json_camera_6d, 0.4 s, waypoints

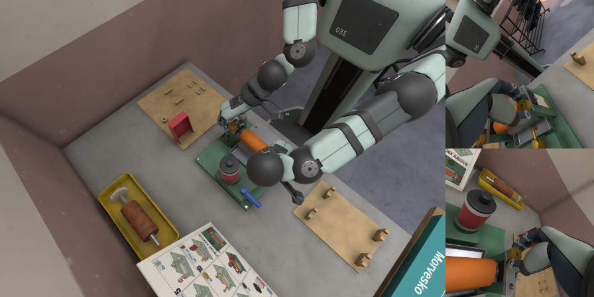R 29 -67 659, 4 43 90, -99 16 -3, 20, tips 13 22 105, 20 53 106, 5 55 105, -8 36 47. L 150 43 601, 4 41 91, -56 76 -32, 20, tips 11 -23 104, 20 -54 105, 5 -56 106, -8 -36 46. Base. Camera 715, -5 -43 -90
{"right": {"position": [0.029, -0.067, 0.659], "rotation": [0.157, 0.888, -0.433, -0.987, 0.159, -0.032], "gripper": 0.020, "thumb": [0.013, 0.022, 0.105], "index": [0.020, 0.053, 0.106], "middle": [0.005, 0.055, 0.105], "ring": [-0.008, 0.036, 0.047]}, "left": {"position": [0.150, 0.043, 0.601], "rotation": [0.825, 0.502, -0.261, -0.564, 0.759, -0.324], "gripper": 0.020, "thumb": [0.011, -0.023, 0.104], "index": [0.020, -0.054, 0.105], "middle": [0.005, -0.056, 0.106], "ring": [-0.008, -0.036, 0.046]}, "base": [0.000, 0.000, 0.000]}

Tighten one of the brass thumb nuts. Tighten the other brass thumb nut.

{"right": {"position": [0.029, -0.067, 0.659], "rotation": [0.196, 0.882, -0.428, -0.980, 0.194, -0.049], "gripper": 0.022, "thumb": [0.013, 0.021, 0.105], "index": [0.020, 0.054, 0.106], "middle": [0.005, 0.056, 0.105], "ring": [-0.008, 0.035, 0.048]}, "left": {"position": [0.146, 0.039, 0.603], "rotation": [0.848, 0.466, -0.253, -0.528, 0.780, -0.335], "gripper": 0.021, "thumb": [0.011, -0.023, 0.104], "index": [0.020, -0.055, 0.105], "middle": [0.006, -0.057, 0.106], "ring": [-0.008, -0.036, 0.046]}, "base": [0.000, 0.000, 0.000]}
